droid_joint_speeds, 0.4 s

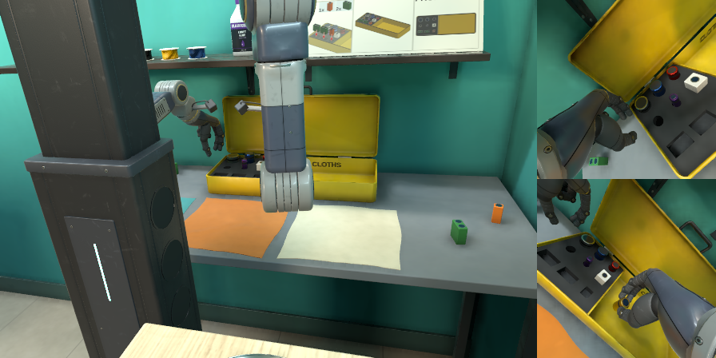R joints -26 -2 12 109 -1 -66 2, 445 -109 110, 7 1 -100, 97 22 7, 13, tips 15 31 124, 24 58 125, 6 59 125, -10 43 56, -22 42 51. L joints -19 7 10 99 1 -64 -4, 499 119 103, 8 -1 -100, -97 21 -8, 29, tips 14 -24 125, 24 -69 126, 7 -69 125, -10 -40 66, -22 -39 59. Torso joints 600. Base. Camera -551 -370 480, 88 27 -39, 26 -96 -6

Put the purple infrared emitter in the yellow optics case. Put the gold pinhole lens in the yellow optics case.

[-0.29, 0.23, -0.34, -0.23, -0.52, -0.07, 0.71, 1.00, 0.000, 0.000, 0.000, 0.000, 0.000, 0.000, 0.000, 0.000, 0.000, 0.000, 0.000, 0.000, 0.000, 0.000, 0.000, 0.37, 0.11, 0.22, -0.10, 0.50, -0.17, -0.83, 0.65, 0.000, 0.002, 0.000, 0.000, -0.005, 0.000, 0.000, -0.003, 0.000, 0.000, 0.000, 0.000, 0.000, 0.000, 0.000, 0.000, 0.000, 0.000, 0.000]
